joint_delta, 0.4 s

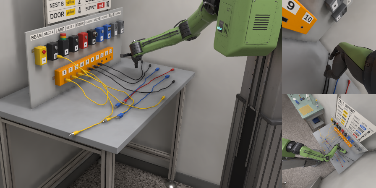R joints -13 57 69 -78 101, 242 -730 56, -23 -36 -91, -16 -90 40, 11, tips 17 28 106, 18 66 108, 7 43 74, -10 40 66. Torso joints 813. Base. Camera 726 1063 676, -26 -88 -40, -97 26 6

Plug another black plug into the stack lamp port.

R443526477593408499t500500500i500500500m500500500r500500500 B500500500
